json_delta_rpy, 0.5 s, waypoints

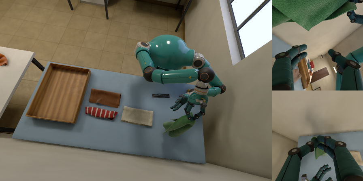R 600 75 486, 70 9 -71, 1 -99 -11, 0, tips 0 -6 143, 12 6 145, -12 6 145. L 483 50 308, 61 -74 27, -39 1 92, 57, tips 0 38 146, 12 -36 147, -12 -37 147. Base. Camera 757 -272 1117, -38 4 -92, -13 99 10

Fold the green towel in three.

{"right": {"position": {"x": -0.2, "y": -0.2, "z": 0.3}, "rotation": {"roll": 0.0, "pitch": -0.1, "yaw": 0.0}, "thumb": {"thumb_x": 0.0, "thumb_y": 11.6, "thumb_z": -6.1}, "index": {"index_x": 0.0, "index_y": -9.7, "index_z": -4.4}, "middle": {"middle_x": 0.0, "middle_y": -9.3, "middle_z": -4.4}}, "left": {"position": {"x": 24.5, "y": 12.3, "z": -3.8}, "rotation": {"roll": -6.7, "pitch": 14.4, "yaw": 8.9}, "grip": 0.46, "thumb": {"thumb_x": 0.0, "thumb_y": 0.3, "thumb_z": 0.0}, "index": {"index_x": 0.0, "index_y": -0.3, "index_z": 0.0}, "middle": {"middle_x": 0.0, "middle_y": -0.2, "middle_z": 0.0}}, "base": {"forward": 0.0, "left": -0.3, "turn_left": 0.0}}
